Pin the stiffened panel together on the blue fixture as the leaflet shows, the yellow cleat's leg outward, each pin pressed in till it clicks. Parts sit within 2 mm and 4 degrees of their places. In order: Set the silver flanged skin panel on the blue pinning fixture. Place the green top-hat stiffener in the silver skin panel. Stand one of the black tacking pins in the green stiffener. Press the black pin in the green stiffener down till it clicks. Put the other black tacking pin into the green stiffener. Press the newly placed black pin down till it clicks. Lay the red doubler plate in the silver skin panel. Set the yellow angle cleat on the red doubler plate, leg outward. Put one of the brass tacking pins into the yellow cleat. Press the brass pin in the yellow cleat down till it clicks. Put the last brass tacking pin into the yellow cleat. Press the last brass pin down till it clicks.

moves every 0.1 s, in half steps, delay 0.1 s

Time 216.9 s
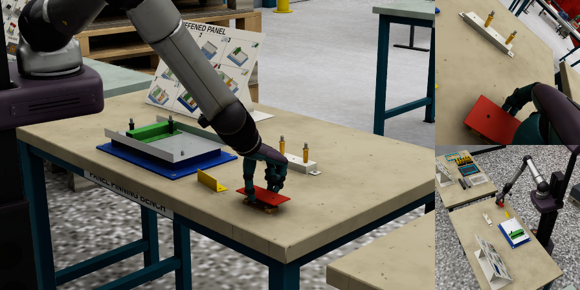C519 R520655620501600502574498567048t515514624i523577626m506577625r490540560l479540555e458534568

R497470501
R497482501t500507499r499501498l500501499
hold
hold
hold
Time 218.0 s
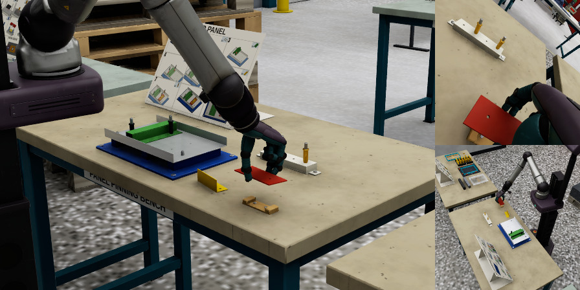C519 R518643623495600498582505557048t515514624i523577626m507577625r490542557l478541553e459518579

R457472573491540518500e521442593
R454482576492542519500e523458587
R449490578493542517500e524472574
R448496580496542516500e524486564
R447498582497542514500e525496551
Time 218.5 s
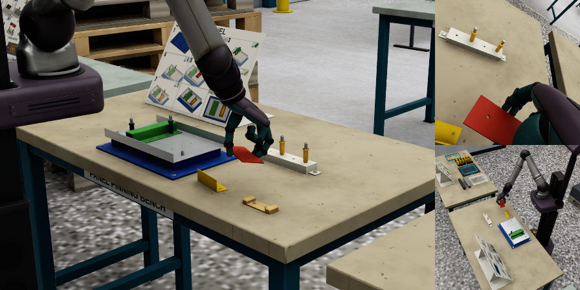C519 R510637638481598495594519529048t515514624i523577626m507577625r490542557l478541553e463505597

R447498582498542510500
R445498583499544508500
R445498583500544504500
R445498583500546500500e537518552
R444498585500544496500e541522560
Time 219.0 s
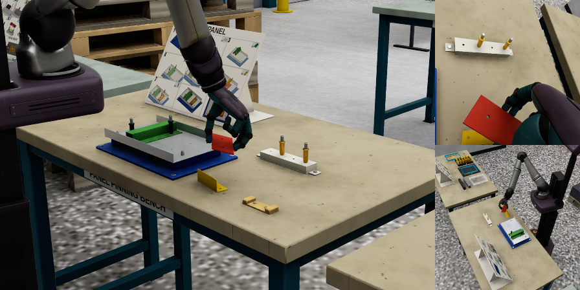C519 R498637656473596502596527498048t515514624i523577626m507577625r490542557l478541553e469506608

R445498583499544493500e542526571
R443498583497544490500e541526586
R443498581496544488500e537530599
R443498581493542484500e535534611
R446502580492542484500
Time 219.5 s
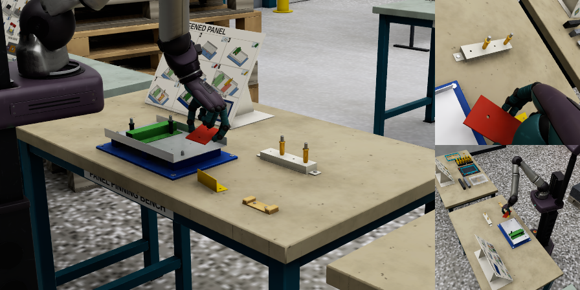C519 R487637674480598508592522466048t515514624i523577626m507577625r490542557l478541553e477511624

R448506580490542483500
R449512577490540483500
R451520573488540482500t499508499i500497499r500501500
R456536560486538481500
R464550546485536483500
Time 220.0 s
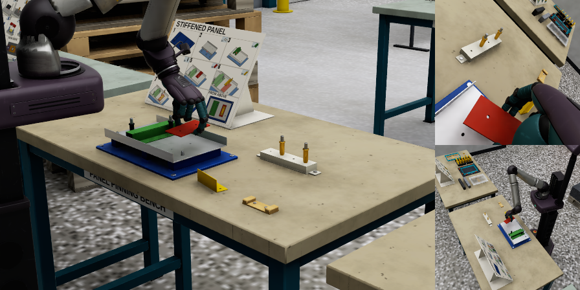C519 R477639691495600505578507438048t515514624i523577625m507577625r490542557l478541553e482520651

R478554528489524489500
R489546511
R497530501
hold
Rt501508500
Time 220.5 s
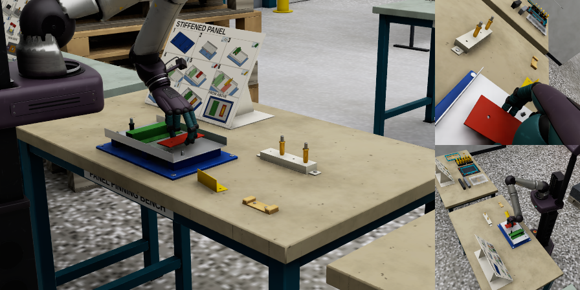C519 R472649697503600498567497426048t514514624i524577625m507577625r490542558l478541553e482533668

hold
hold
hold
R500498496
R500498494
hold
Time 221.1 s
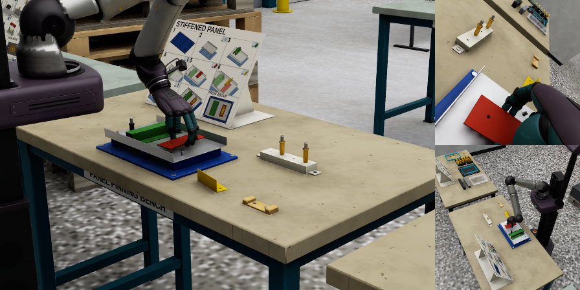C519 R472649697503600498567497426048t514514625i524577625m507577625r490542558l478541553e482533668

hold
hold
R499500497500502500500
R498502499
R498504499
R498506499500502500500t501506500m499497500
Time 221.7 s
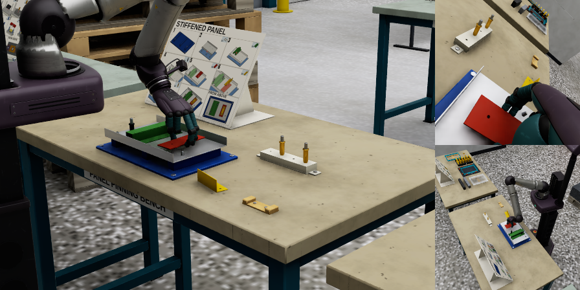C519 R472650697503600498567497426048t514514625i524577625m507577625r490542558l478541553e482533668

Rt500502500i500499500m500499500
Rt500499500i500501500m500501500
Rt500497500i500503500m500503500
Rt500496500i500505500m500504500
Rt500497500m500505500r500500501l500500501
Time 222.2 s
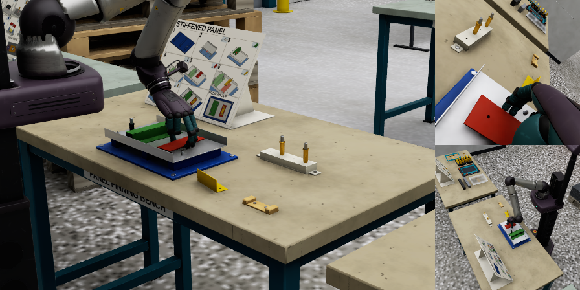C519 R472651697503600498566497425052t514512625i524579625m506579626r490542558l478541553e482534669

Rt500499500m500503500r500498503l501498503
Rt501500500r500498504l500499503
Rr500500502
Rr500500502l500500502
Rr500500502
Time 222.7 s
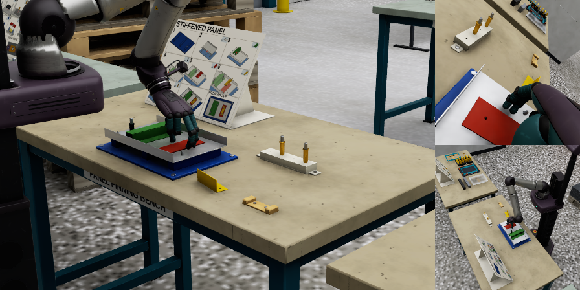C519 R472651697503600498566497425058t515510625i524582625m506583626r490541562l478540556e482534669

Rl500500502
Rr500500502
Rr500500502l501500501
Rr500500502l501500501
Rr500500502
R501500498502500501500l500499501
R501500498503500503500t500504500i500495501m500495500
hold
Rt500504500i500495500m500495500
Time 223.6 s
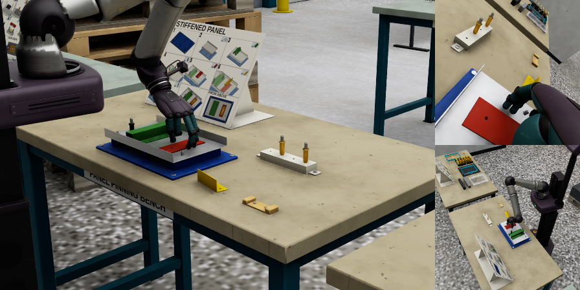C519 R472651697502600499566498425056t515510625i524582625m506582626r490541566l478539559e482534668

Rt500504500i500496500m500496500
Rt500504500
Rt500504500i500499500
Rt500502499i500499499m500498499r500500499
Rt500502500i500500499m500500499r500499500
Rt500502500
R498498495m500501501
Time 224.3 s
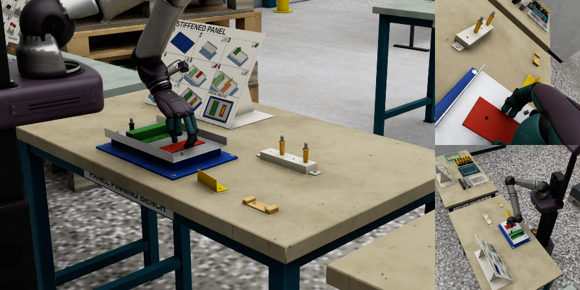C519 R472651697501600499566499425042t515518624i524575625m506575625r490540566l478539559e482534668

R496498494
hold
hold
hold
R498500495
R497500492
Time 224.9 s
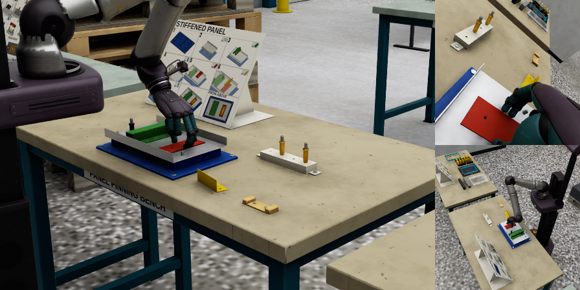C519 R472650697501600499566499425042t515519625i524575625m506576626r490540566l478539559e482534668

hold
Rt499500499
hold
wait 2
Rt499493501i500507501m500506500
Rt500490501i500508501m500508500
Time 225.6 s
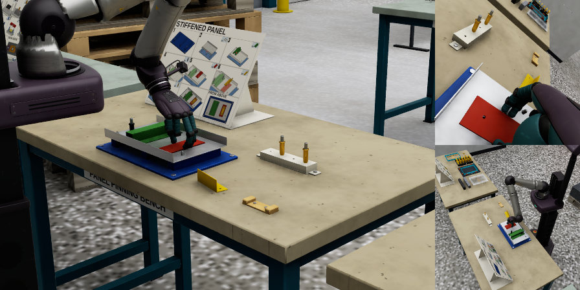C519 R472651696501600499566499425042t515518624i524575625m506576626r490540566l478539559e482534667

Rt500491500
Rt501497500
hold
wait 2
R499482497e499492493
R499466497500498500500e498478484
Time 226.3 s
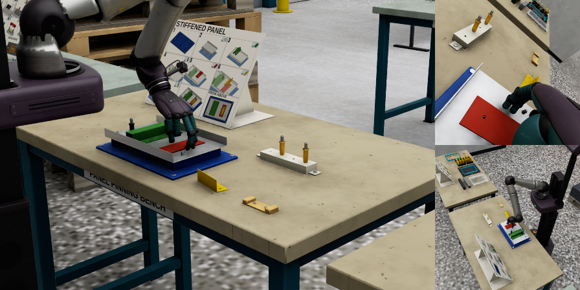C519 R472651696501600499566499425058t515510625i524583626m506583626r490540566l478539559e482534667

R501452492500488500500e495462474
R502448484500476500500
R510456470500466500500
R515466457500460500500t500501500m500499500
R517478447500458500500t500507499i500498499m500497499r500501499l501500500
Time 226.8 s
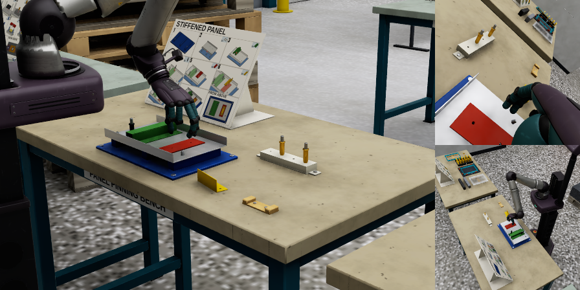C519 R473641693501600499576499435058t515510625i524583626m506583626r490540566l478539559e481526662

R519484443500456500500t500505500i500496500m500495500r500501500
R520490441500456500500t500501500i500499500m500499500
R519494443500456500500t500509499i500495500m500495499r500500499l500500499
R520496441500456500500t500504500m500496500r500499500l500500501e495472433
R520498441502456501500t500508499i500495499m500495499r500500499l500500499
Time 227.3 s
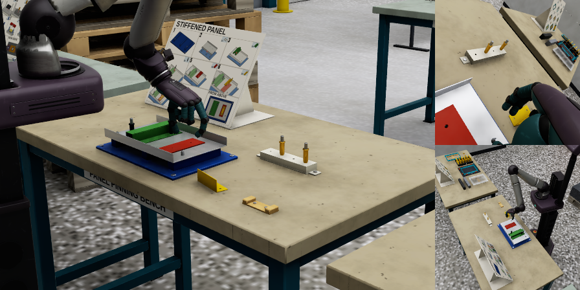C519 R477639682501600500593499463045t515518624i524578625m506578625r490540565l479539559e479516650

R520500441502456501500t500501501i500496500m500497501r500500501l500500501
R518502440500456500500t500506500i500497500m500497500r500501500l500500499
R519504443500456500500t501517497i499491499m500492498r500501498l500500498
R519506443500456500500t500503500i500496500m500495500r500500501l501500500
R519508443500456500500i500497501m500496501r500499501
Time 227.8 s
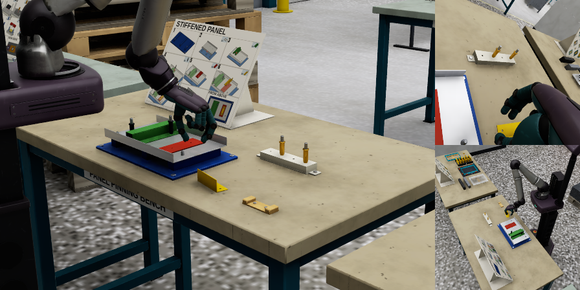C519 R482639670501600500600499496023t516531623i523569625m506570624r490541564l478539558e478511635

R516510444500456500500t500501500i500499500m500499500r500500501l500500501
R518514445502456501500t500500501i500496500m500497500l500500501
R517518447502456501500t500507499i500496499m500496499r500500499l500500499e487508404
R517522447500456500500t499501501i500497501m500497501r500500501l500500501e486514402
R517524448500456500500t500508498i500497499m500497499r500500499l500500499e485520405
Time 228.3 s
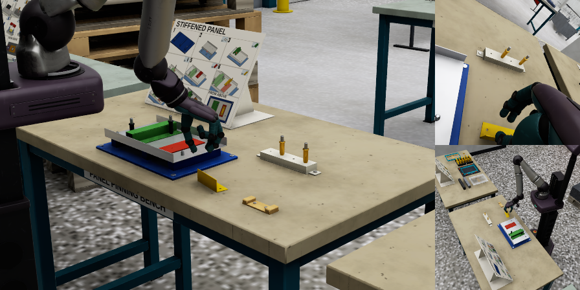C519 R486642659500600500597500525021t515530624i523566625m506566625r490540566l479539559e475510618

R514524456500460500500t502518494i499491497m500492497r500500497l500501498e486520419
R511522463501468498500t500498500i500499500m500499500r500500501l501500500e488520433
R505516476500480500500r500500502l500500501
Ri501504502r500500502
R499500497500496500500l500500501
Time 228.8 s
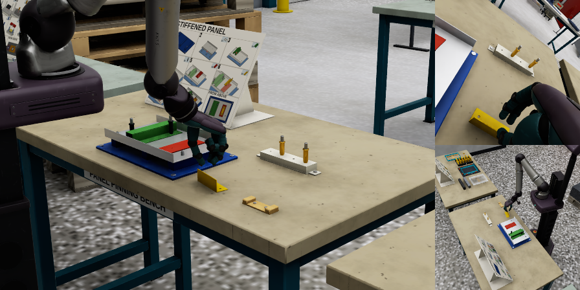C519 R489647650500600500586500550014t515533623i523562625m506562625r490540566l479539559e473514602

Rt500498501
hold
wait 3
R497500503
hold
hold
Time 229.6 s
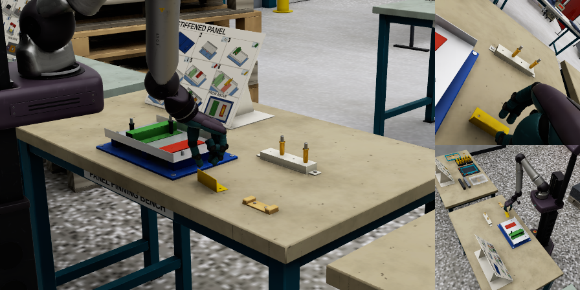C519 R489647650500600500586500551018t515530625i524563626m506563625r490540566l479539560e472514601

hold
R498510499
R498522499
R500536500
R500544500
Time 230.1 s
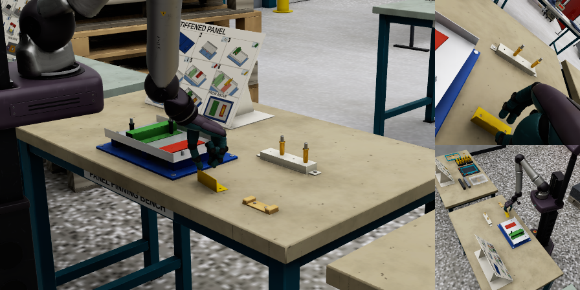C519 R489650650500600500586500551018t515530625i524563626m506563625r490540566l479539560e474516601

R500542500
R499534502
R497522501
hold
hold
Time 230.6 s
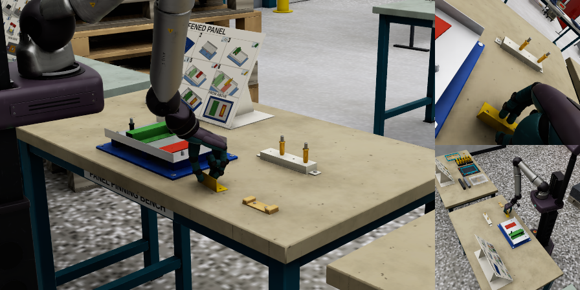C519 R489657651500600500586500551018t515530625i524563626m506563625r490540566l479539560e479525601

Rt500506500i500494500m500496501
R498498499
Rt500506500i500494500m500495500
Rt500505500i500494500m500494500
Rt500505500i500494500m500494500
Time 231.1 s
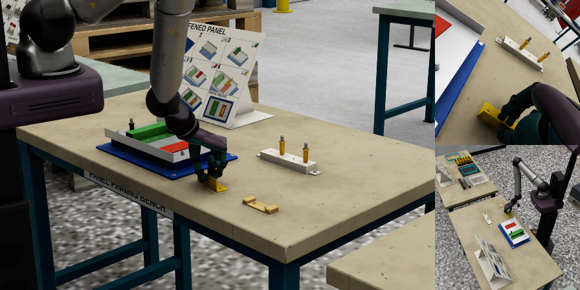C519 R489657651500600500586500551006t515536625i524557626m506558626r490540566l479539560e479525601

Rt500505500i500494500m500494500
Rt500502499i499497499m500498499
R498496499t501508497i498496498m500497498r500500498l500500499
R498492499t501514495i498494497m500495497r500500497l501500497
R498484499t502515494i499494497m499494496r500500497
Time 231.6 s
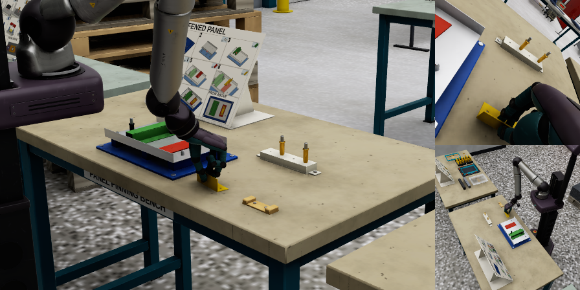C519 R489657651500600500586500551000t515540624i523552626m506553625r490540565l479539559e479525601

R498476499i499492497m499493496r500500497l501501497
R498468499i498492497r500500497
R498464499m500493497r500500497l500500498
R498466499r500500497l500500498
R498470499
